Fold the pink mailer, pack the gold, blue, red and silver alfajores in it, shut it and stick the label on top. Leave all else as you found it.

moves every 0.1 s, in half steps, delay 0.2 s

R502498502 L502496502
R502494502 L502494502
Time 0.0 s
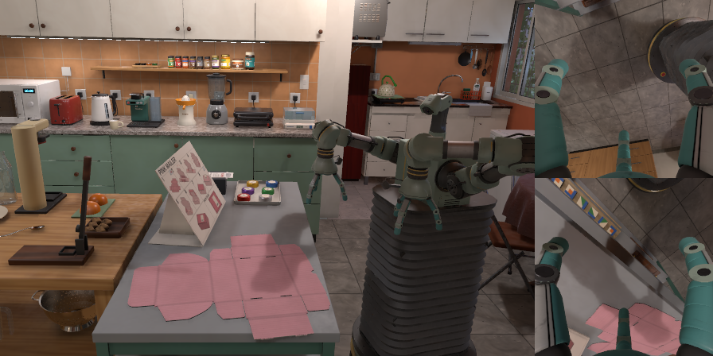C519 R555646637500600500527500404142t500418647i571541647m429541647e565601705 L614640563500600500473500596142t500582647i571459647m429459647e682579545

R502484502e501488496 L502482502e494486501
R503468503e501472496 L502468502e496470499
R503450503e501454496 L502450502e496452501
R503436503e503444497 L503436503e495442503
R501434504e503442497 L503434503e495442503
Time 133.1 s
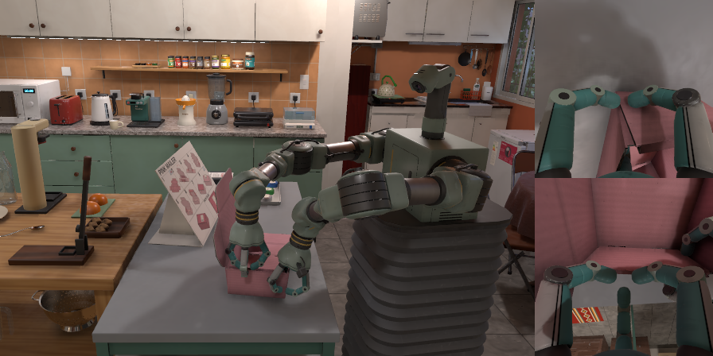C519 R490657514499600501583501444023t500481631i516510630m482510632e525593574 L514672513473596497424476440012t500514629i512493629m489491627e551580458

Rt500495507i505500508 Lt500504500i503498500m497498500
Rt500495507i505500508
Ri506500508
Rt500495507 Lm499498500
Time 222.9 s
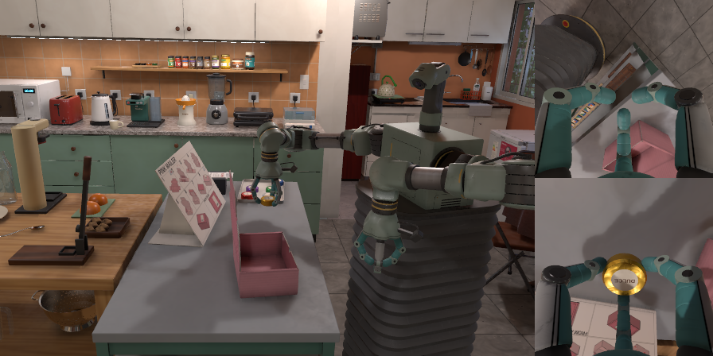C519 R505646619500600500466500406051t500467646i529517646m471516646e531605685 L571639491500600500474500403023t500520633i517490633m483490633e625568447

R518496332500468500500
R518496332498466500500
R518496332498466502500
R518496334498466502500
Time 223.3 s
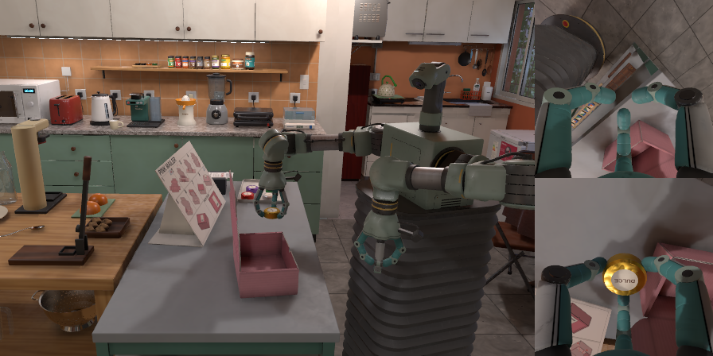C519 R508647591500600501484501401051t500467646i529517646m471516646e520603661 L571639491500600500474500403023t500520633i517490633m483490633e625568446

R516496334500468502500
R513496335500468500500
R506498342498472500500
R493498353498480502500
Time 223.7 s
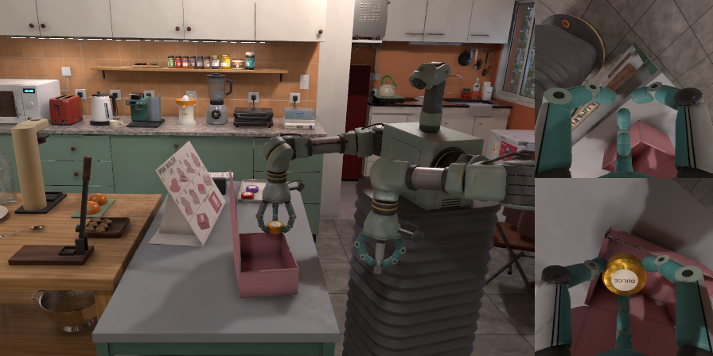C519 R510646562500600501503501400051t500467646i529517646m471516646e517601634 L571639491500600500474500403023t500520633i517490633m483490633e625568446

R477502368498488502500
R466508382
R465510406
R475508445
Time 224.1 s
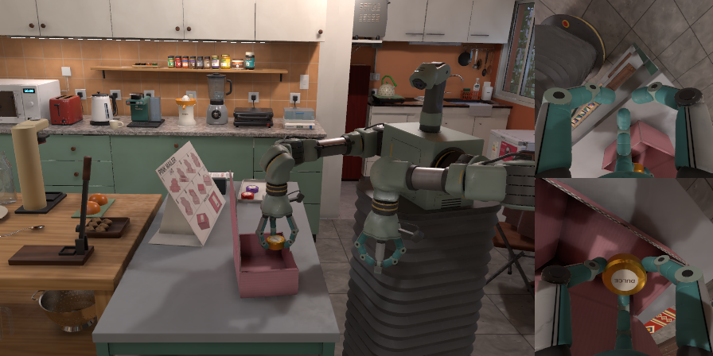C519 R509647540500600501514501401051t500467646i529517646m471516646e521598608 L571639491500600500474500403023t500520633i517490633m483490633e625568447

R488502479
Ri481489493m520490493
hold
hold
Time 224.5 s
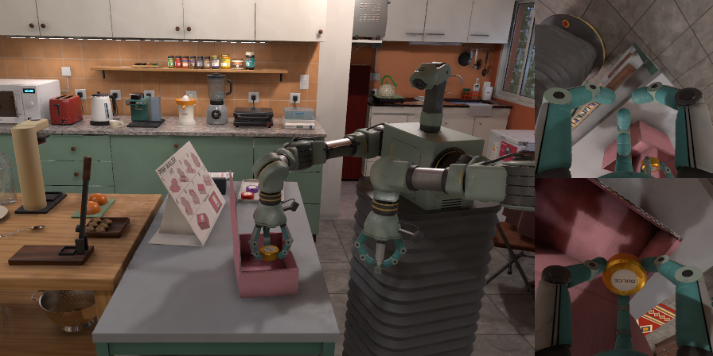C519 R505648527500600501515500401051t500467646i529517646m471516646e528596594 L571639490500600500474500403023t500520633i517490633m483490633e625568447

hold
hold
R503498505
R502498509
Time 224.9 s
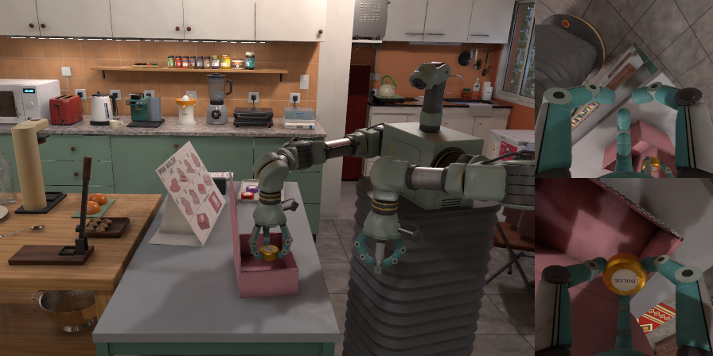C519 R505648527500600500515500401051t500467646i529517646m471517646e527596594 L571639491500600500474500403023t500520633i517490633m483490633e625568447

hold
hold
hold
hold
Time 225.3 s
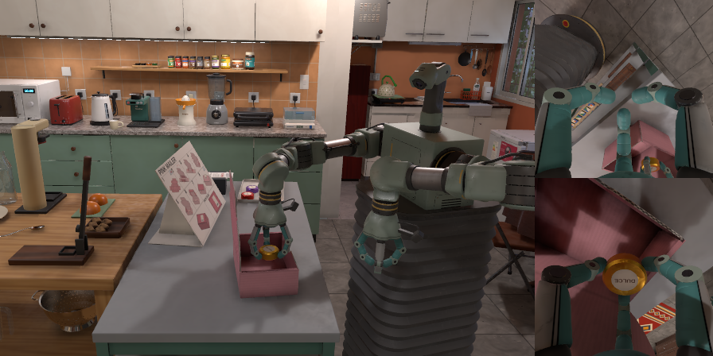C519 R505649528500600500515500401051t500467646i529517646m471517646e527596595 L571639491500600500474500403023t500520633i517490633m483490633e625568447

R489530502500500502500
R477562501499500504500
R479594504
R487600503
R497588503
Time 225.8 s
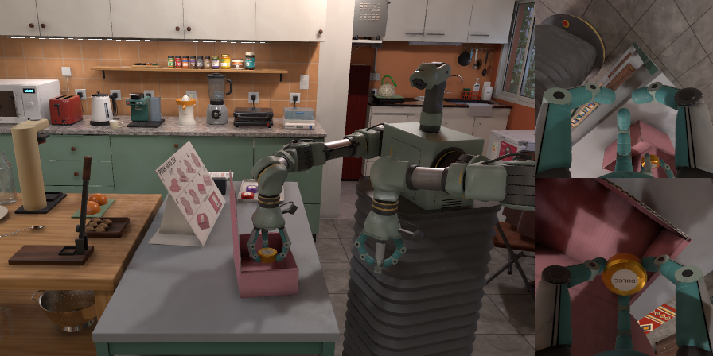C519 R503653528499600500515500401051t500467646i529517646m471517646e528599594 L571639491500600500474500403023t500520633i517490633m483490633e625568447

R502568502
R503542503
R503522503
R502508502
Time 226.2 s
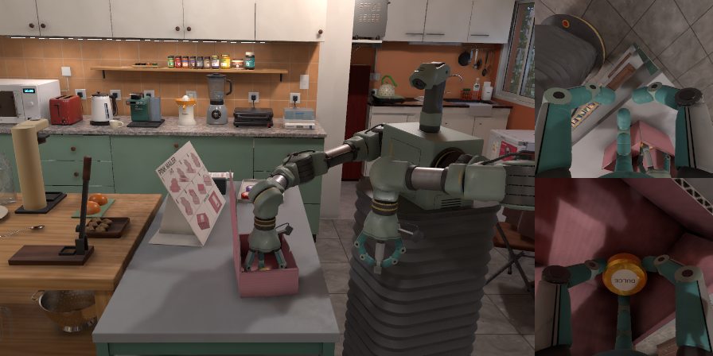C519 R501668528498600500515500401051t500467646i529517646m471517646e529608593 L571639491500600500474500403023t500520633i517490633m483490633e625568447

hold
hold
hold
R503496505t500510497i485492495m515491495
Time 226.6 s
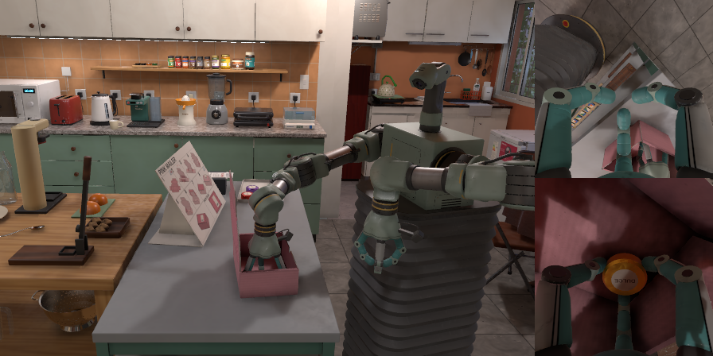C519 R501672527498600500515500401051t500467646i529517646m471517646e530610593 L571639491500600500474500403023t500520633i517490633m483490633e625568447

Rt500504499i495497499m505497499
Rt500499500i501500500m499500500
Rt500498500i502501500m498501500
Rt500497500i502502500m498502500
Rt500496500i503502500m497502500
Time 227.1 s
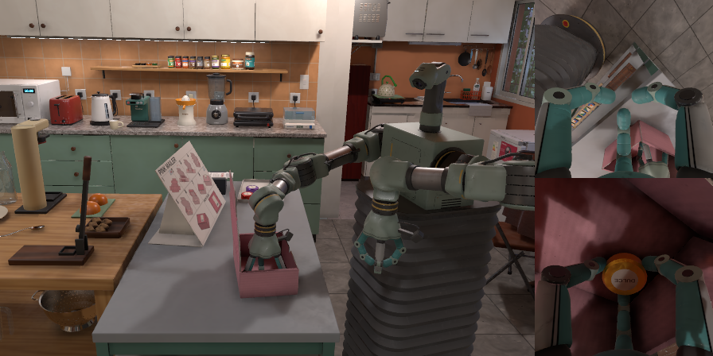C519 R501672528498600500515500401053t500466646i530518647m470517647e530610593 L571639491500600500474500403023t500520633i517490633m483490633e625568447

Rt500488500i510506500m490506500
Rt500483500i514508500m485508500
hold
hold
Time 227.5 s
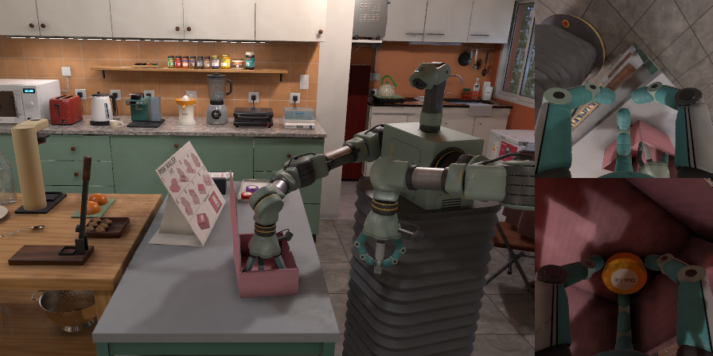C519 R501672528498600500515500401060t500462646i533519647m467519647e530610593 L571639491500600500474500403023t500520633i517490633m483490633e625568447

hold
hold
hold
hold
R503494503
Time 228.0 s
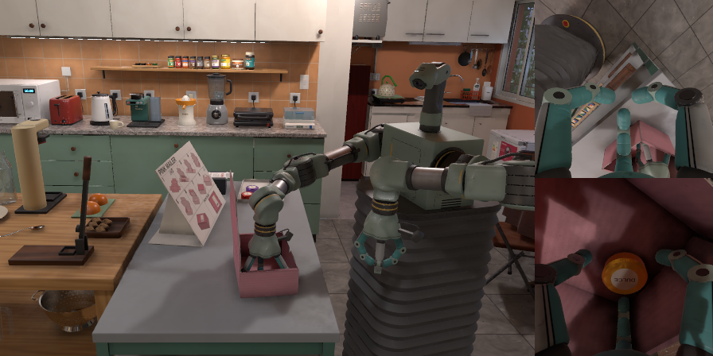C519 R501672528498600500515500401091t500447646i546527647m454527647e530610593 L571639491500600500474500403023t500520633i517490633m483490633e625568447

R503472503
R503446503
R505414503
R513394507
R527390524500500498500
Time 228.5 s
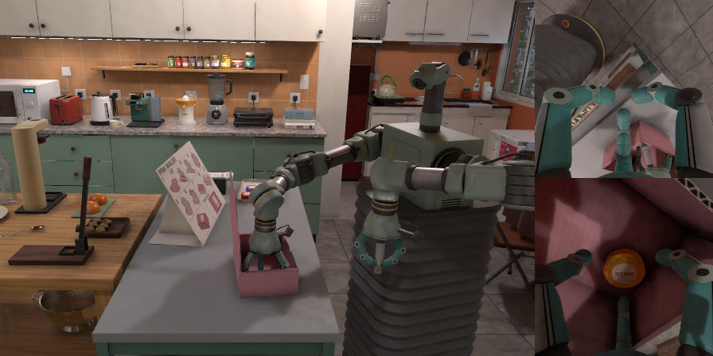C519 R501667527498600500515500401091t500447646i546527647m453527647e529608593 L571639491500600500474500403023t500520633i517490633m483490633e625568447

R542402550501500496500
R553432585
R559460613500502498500
R560482640500508498500
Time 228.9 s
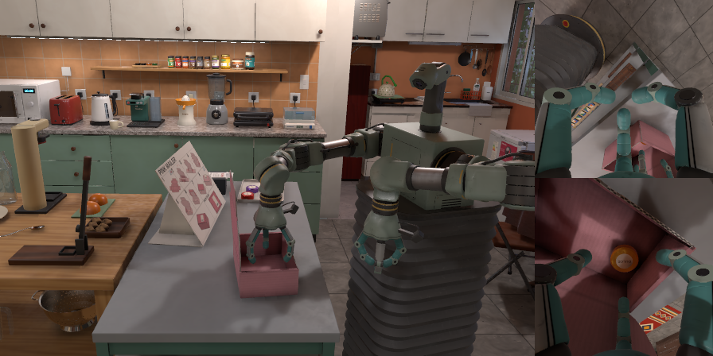C519 R506650532499600500515500401091t500447646i546527647m453527647e525598598 L571639491500600500474500403023t500520633i517490633m483490633e625568447

R558494656500516498500
R546498667500522498500
R532500673500524498500
R517500676500526498500
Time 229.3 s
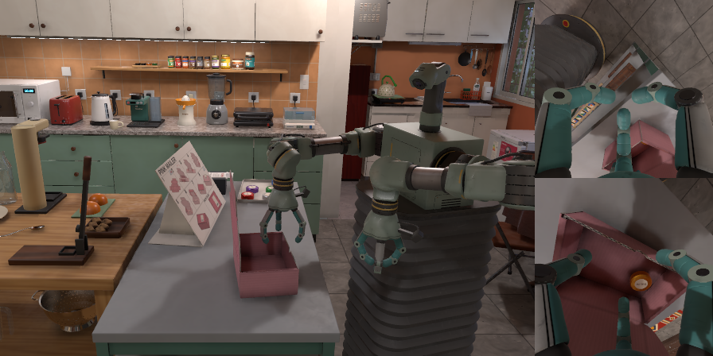C519 R515647554499600499510500400091t500447646i546527647m453527647e518599621 L571639491500600500474500403023t500520633i517490633m483490633e625568447

R505500677500526498500
R496500677502526498500
R492500676502526498500
R490498676502526498500
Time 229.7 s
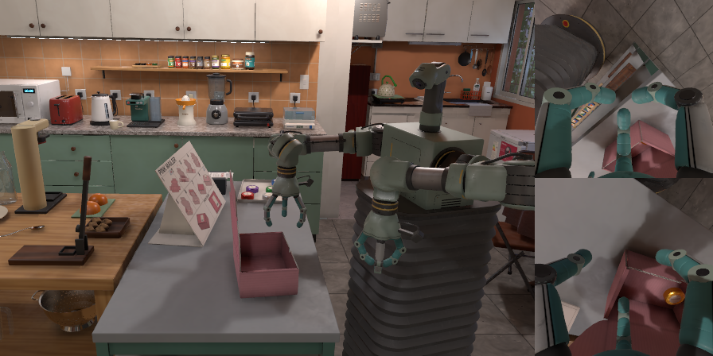C519 R517647583499600499495499400091t500447646i546527647m453527647e518602649 L571639491500600500474500403023t500520633i517490633m483490633e625568446

R491498674500524498500
R491498674500524500500
R491498674500524500500
R491498674502526500500
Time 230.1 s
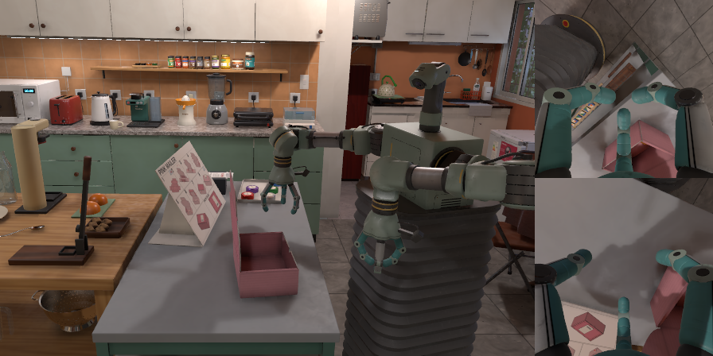C519 R515647608500600500482500402091t500447646i546527647m453527647e526602677 L571639491500600500474500403023t500520633i517490633m483490633e625568446

R491498674502526500500
R491498674502526498500
R491498674500526500500
R491498672500524500500
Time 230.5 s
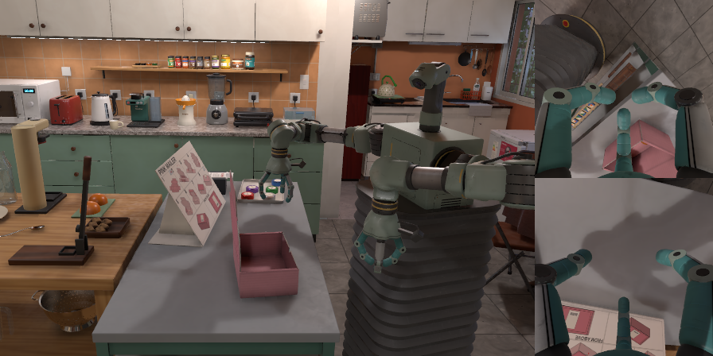C519 R513647641499600500466499406091t500447646i546527647m453527647e542600701 L571639491500600500474500403023t500520633i517490633m483490633e625568446

R491498672500524500500
R491496672502524500500
R491496674502526500500
R491496674502526500500
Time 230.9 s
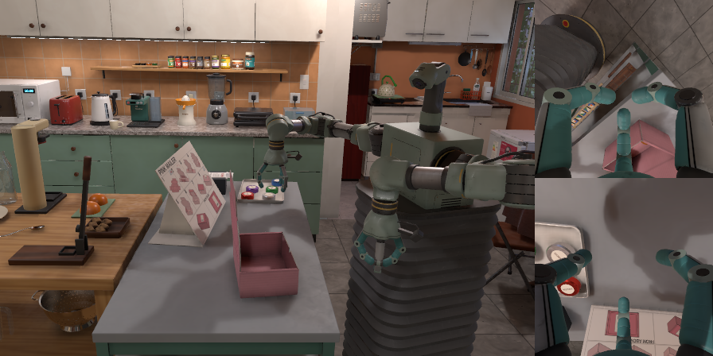C519 R511647670500600499453499412091t500447646i546527647m453527647e561596716 L571639491500600500474500403023t500520633i517490633m483490633e625568446

R491498672502526500500
R491498672502524500500
R493498672502524500500
R493498664502520500500
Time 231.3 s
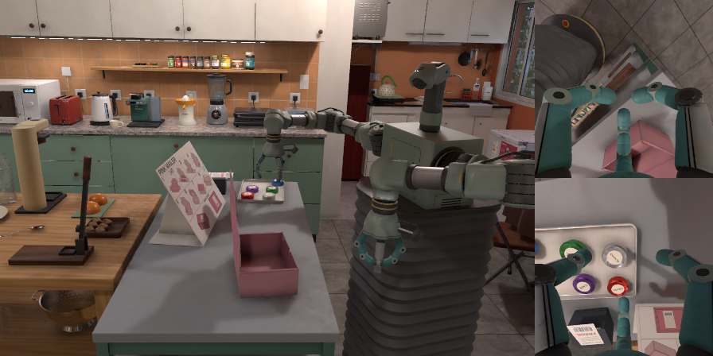C519 R509647699500600499441500420091t500447646i546527647m453527647e574592723 L571639491500600500474500403023t500520633i517490633m483490633e625568446

R494500650502516500500
R493512636
R494526623
R497526591
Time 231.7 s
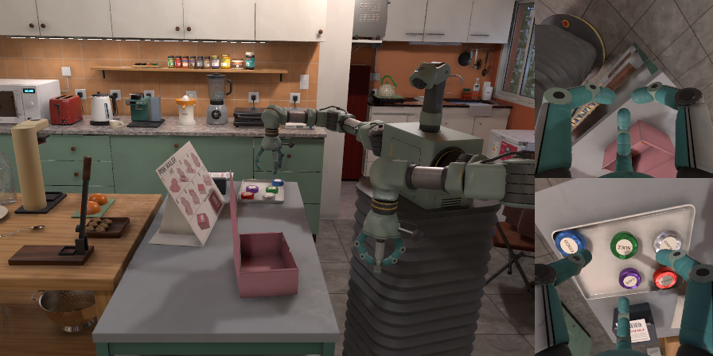C519 R507647727500600499432500427091t500447646i546527647m453527647e578591724 L571639491500600500474500403023t500520633i517490633m483490633e625568446

R499516551
hold
hold
hold
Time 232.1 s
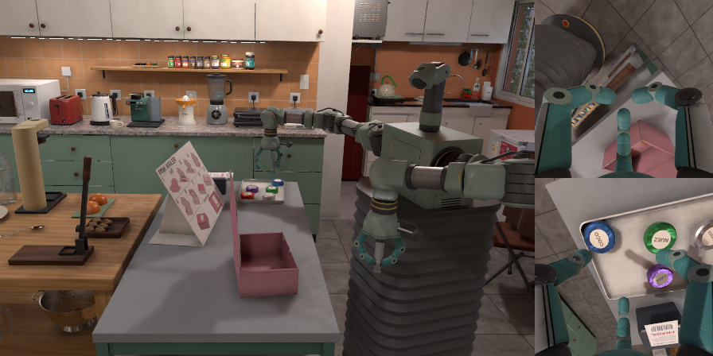C519 R506651741500600499431500427091t500447646i546527647m453527647e574593723 L571639491500600500474500403023t500520633i517490633m483490633e625568447

hold
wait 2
R501498496
hold
hold
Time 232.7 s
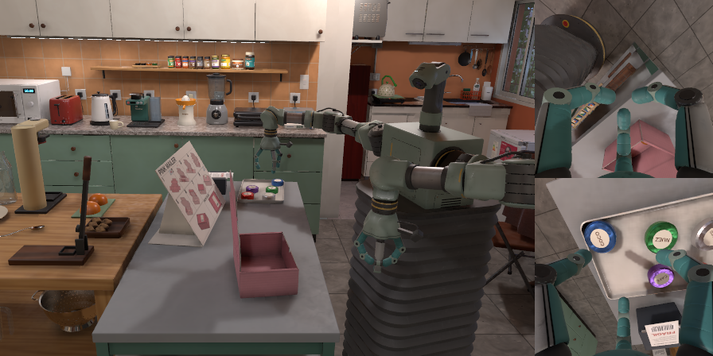C519 R506651741500600500431500427091t500447646i546527647m453527647e574593723 L571639491500600500474500403023t500520633i517490633m483490633e625568447

hold
R523510515t500502500i499499500m501500500
R542526532t500506500i496497500m504498500
R554544544
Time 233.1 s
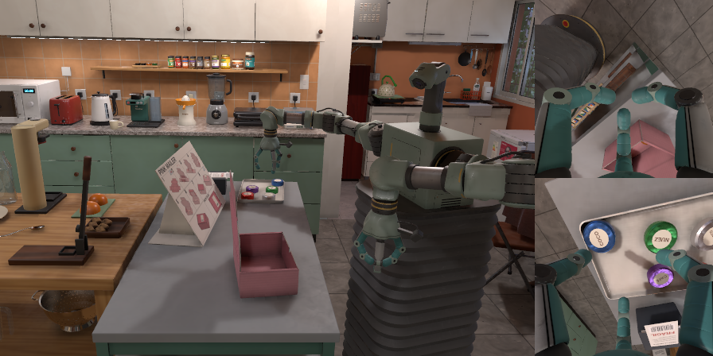C519 R506652741500600500431500427091t500447646i546527647m453527647e574593722 L571639491500600500474500403023t500520633i517490633m483490633e625568447

R550554542t500505500i496497500m504498500
R535556528t500501500i499499500m501500500
R519554514t500505500i493496499m506496499
R508544502t500501500i498499500m503498500
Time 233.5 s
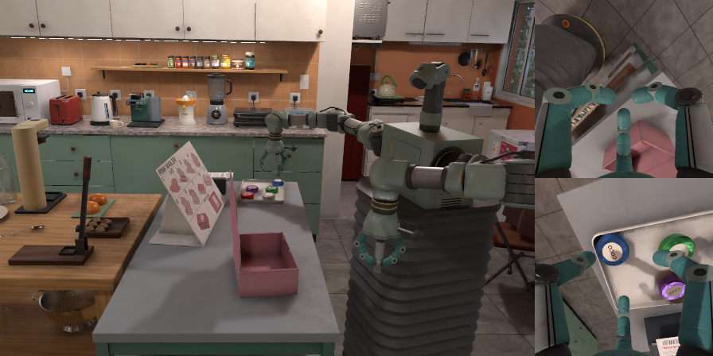C519 R513658747500600500432500427082t500452646i543524647m457525647e579591724 L571639491500600500474500403023t500520633i517490633m483490633e625568446

R501534496t500505500i494497500m506496500
R496518491t500499500i501501500m499500500
R489506485m499501500
R482500480
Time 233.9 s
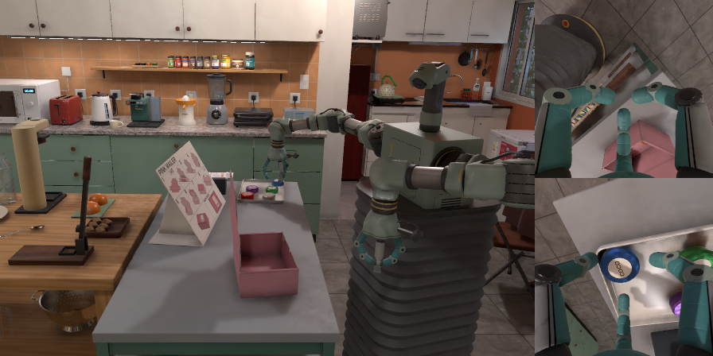C519 R515667749500600500431500427074t500455646i539522646m461523647e579592724 L571639491500600500474500403023t500520633i517490633m483490633e625568447

R478496477
R475496474
R478496477t500499500
R492496488
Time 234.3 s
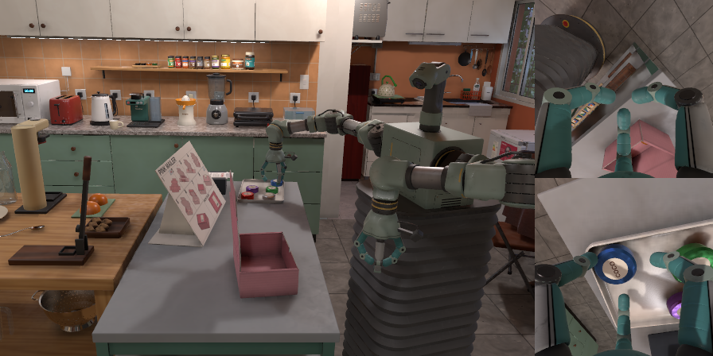C519 R512668746500600500431500427076t500454646i540523646m460523647e577593724 L571639491500600500474500403023t500520633i517490633m483490633e625568447

R509496504
R514496509
hold
hold
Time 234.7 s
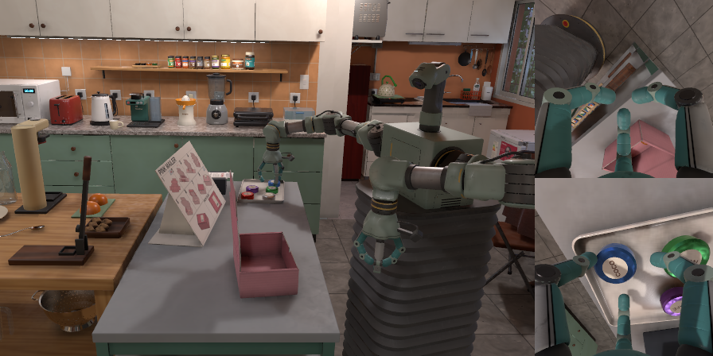C519 R510668744500600500431500427077t500453646i540523646m460523647e576594723 L571639491500600500474500403023t500520633i517490633m483490633e625568447

hold
R502496498
hold
hold
hold
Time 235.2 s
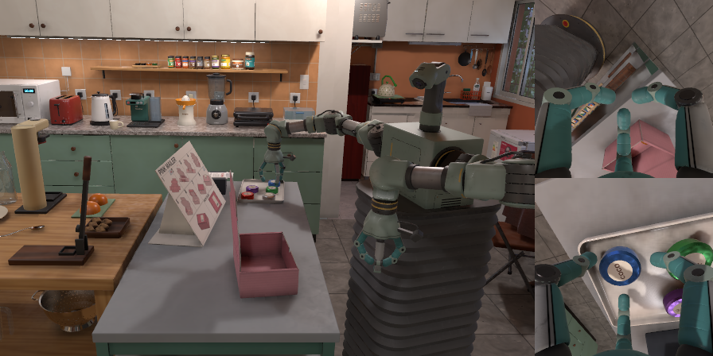C519 R511668745500600500431500427077t500453646i540523646m460523647e576594723 L571639491500600500474500403023t500520633i517490633m483490633e625568447

R504496499
R504496499
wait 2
R506504501
R509512504
R509518504
R507518504
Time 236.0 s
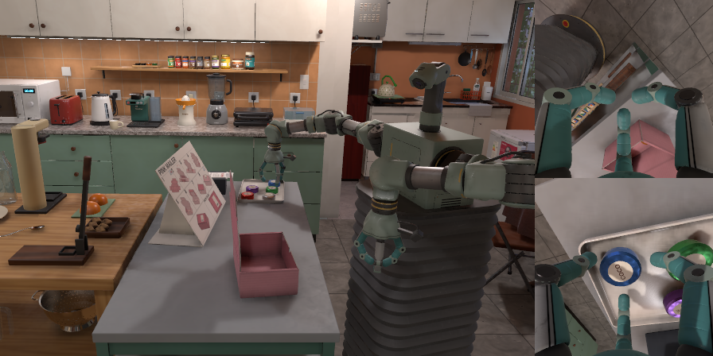C519 R511668745500600500431500427077t500453646i540523646m460523647e576594723 L571639491500600500474500403023t500520633i517490633m483490633e625568447

R504512499
R502506498
hold
hold
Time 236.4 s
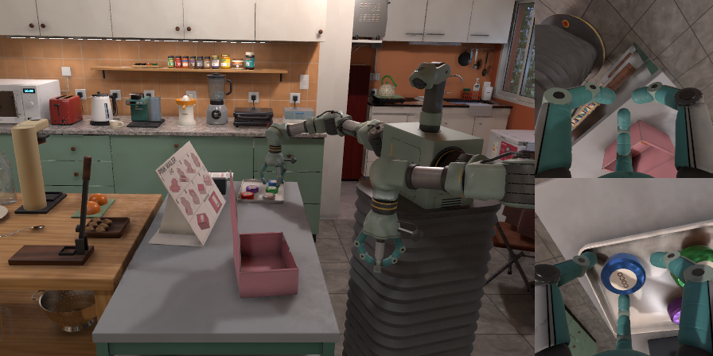C519 R512671746500600500431500427077t500453646i540523646m460523647e576594723 L571639491500600500474500403023t500520633i517490633m483490633e625568447

hold
Rt500504500i496498500m504498500
Rt500505500m504497500
Rm504497500
Rt500505500i496498500m504497500
Rt500504500i496498500m504498500
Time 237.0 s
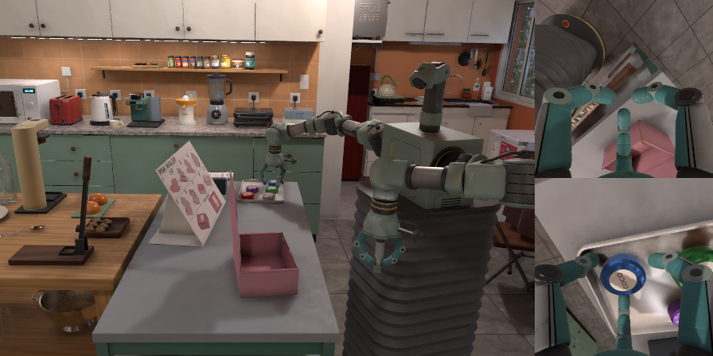C519 R512672746500600500431500427070t500457646i537521646m463521647e576594723 L571639491500600500474500403023t500520633i517490633m483490633e625568447

Rt500504500i496498500m504498500
Rt500504500i496498500m504498500
Rt500504500i496498500m504498500
Rt500504500i496498500m504497500
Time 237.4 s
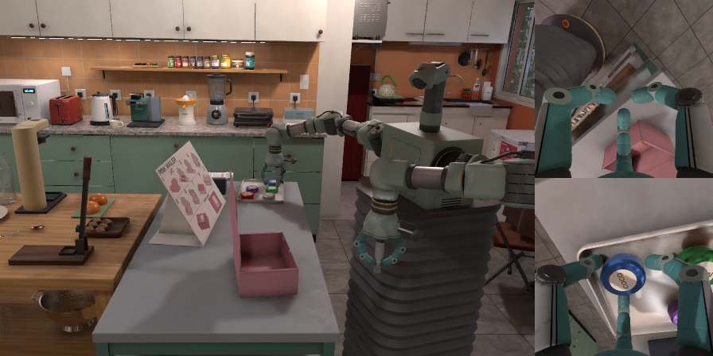C519 R512672746500600500431500427062t500461646i534520646m467519647e576594723 L571639491500600500474500403023t500520633i517490633m483490633e625568447

Rt500504500i496498500m504497500
Rt500502500i498498500m503498499
Rt500508498i490494497m511494496
Rt500514496i483490494m518490493
Rt500516495i481489492m520489492
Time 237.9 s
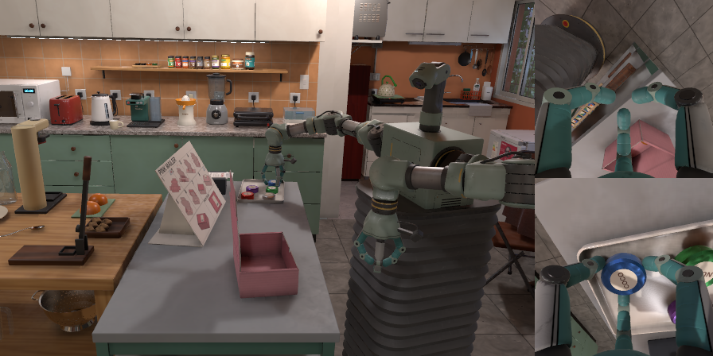C519 R512672746500600500431500427055t500464647i530518647m470518647e576594723 L571639491500600500474500403023t500520633i517490633m483490633e625568447

Rm519489493
Rm518489493
Ri482490493
hold
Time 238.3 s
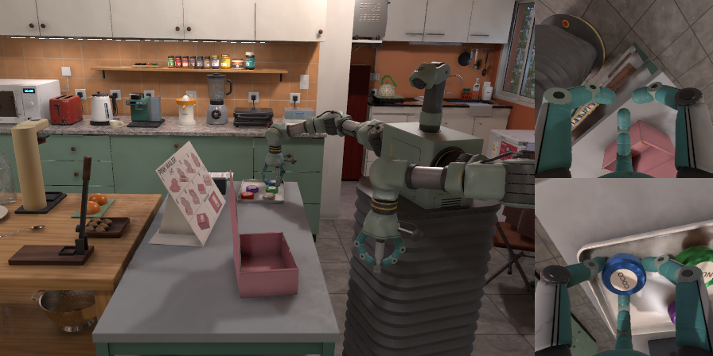C519 R512672746500600500431500427051t500466646i529517646m471517646e576594723 L571639491500600500474500403023t500520633i517490633m483490633e625568447

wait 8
R502492498
R502470498
R502450498
R502452498
R504470499
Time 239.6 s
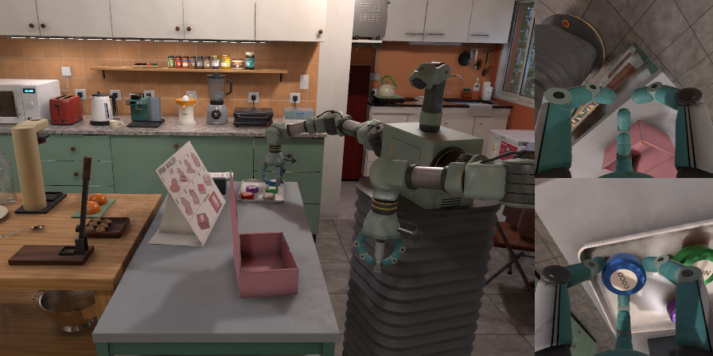C519 R512670746500600500431500427051t500466646i529517646m471517646e576594723 L571639491500600500474500403023t500520633i517490633m483490633e625568447

hold
hold
hold
hold
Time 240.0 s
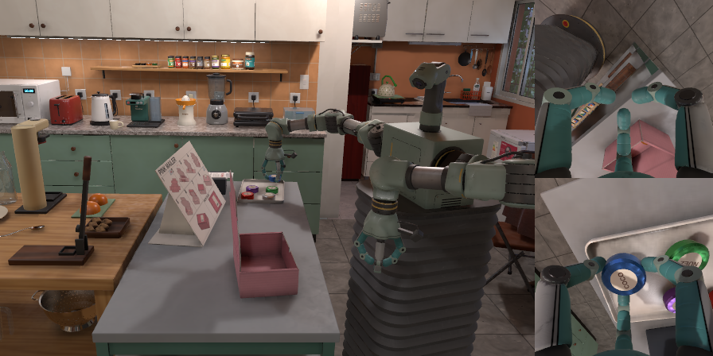C519 R512665746500600500431500427051t500466646i529517646m471516646e578593724 L571639491500600500474500403023t500520633i517490633m483490633e625568446

R502466480
R502434455
R499406418500496502500
R501402384500490502500
R500420357500476500500
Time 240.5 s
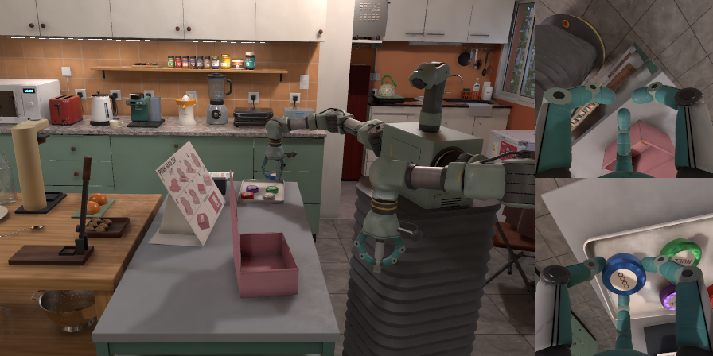C519 R512661743500600500431500427051t500466646i529517646m471516646e579591724 L571639491500600500474500403023t500520633i517490633m483490633e625568447

R500446340500460500500
R498472330500448498500
R499488326498440500500
R499496324498438500500
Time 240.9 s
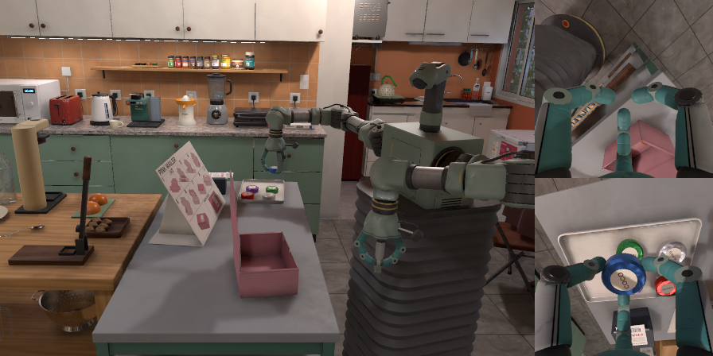C519 R511648722499600501440500420051t500466646i529517646m471516646e582588725 L571639491500600500474500403023t500520633i517490633m483490633e625568447

R501498324498436500500
R500496322498436500500
R500496322500436500500e401542454
R498496321500436500500e390542439
